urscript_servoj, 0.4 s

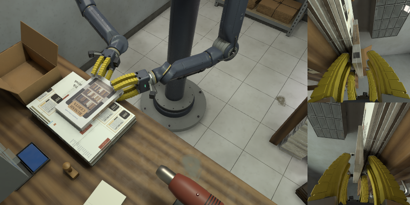R joints 42 31 -93 99 -38 -70 40, 618 -58 66, 95 32 0, 0 0 -100, 47. L joints 4 9 -24 97 -142 9 -122, 624 40 69, 87 -49 1, -1 0 100, 46. Camera 1024 520 845, -47 -33 -82, -58 82 0
servoj([0.7282, 0.5482, -1.6223, 1.7362, -0.6713, -1.2303, 0.7022]) # right
rq_move(147) # right
servoj([0.0749, 0.1658, -0.4254, 1.6966, -2.4811, 0.1567, -2.1263]) # left
rq_move(148) # left

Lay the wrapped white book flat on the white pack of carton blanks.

servoj([0.6804, 0.5737, -1.6334, 1.8466, -0.6588, -1.3136, 0.6622]) # right
servoj([-0.0328, 0.1551, -0.3881, 1.8175, -2.5125, 0.2039, -2.1660]) # left
rq_move(149) # left
